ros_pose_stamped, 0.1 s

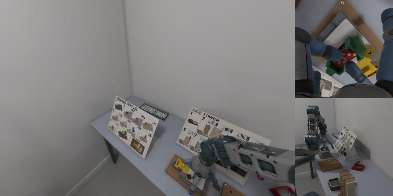R 339 -4 78, -1 -2 -100, 38 93 -2, 16, tips 0 -17 128, 97 0 156, 0 17 127, -97 0 156. Base. Camera 24 188 773, 78 23 -58, 29 -96 0
pose: {position: {x: 0.3394, y: -0.0042, z: 0.0776}, orientation: {x: -0.193, y: -0.981, z: 0.011, w: 0.003}}
gripper: {position: 0.0158}
thumb: {thumb_x: 0.0000, thumb_y: -0.0175, thumb_z: 0.1284}
index: {index_x: 0.0970, index_y: 0.0000, index_z: 0.1558}
middle: {middle_x: 0.0000, middle_y: 0.0173, middle_z: 0.1270}
ring: {ring_x: -0.0971, ring_y: 0.0000, ring_z: 0.1559}
base: {forward: 0.0000, left: 0.0000, turn_left: 0.000}

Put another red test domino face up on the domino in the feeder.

pose: {position: {x: 0.3397, y: -0.0041, z: 0.0720}, orientation: {x: -0.193, y: -0.981, z: 0.011, w: 0.003}}
gripper: {position: 0.0011}
thumb: {thumb_x: 0.0000, thumb_y: -0.0151, thumb_z: 0.1265}
index: {index_x: 0.0980, index_y: 0.0000, index_z: 0.1558}
middle: {middle_x: 0.0000, middle_y: 0.0134, middle_z: 0.1238}
ring: {ring_x: -0.0974, ring_y: 0.0000, ring_z: 0.1561}
base: {forward: 0.0001, left: 0.0000, turn_left: 0.000}
